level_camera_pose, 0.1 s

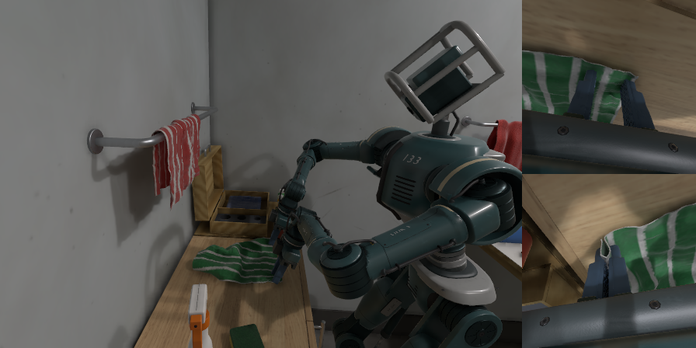R 59 558 972, -33 94 3, -7 0 -100, 3. L 65 575 793, -35 94 0, 2 0 -100, 29. Base. Camera 585, 1 30 95, 100 -3 0
R515640493467594503493500400003 L516644448465594500502500400029 B500500500

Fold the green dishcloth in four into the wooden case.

R515640493467594503493500400000 L516645448465594499502500400026
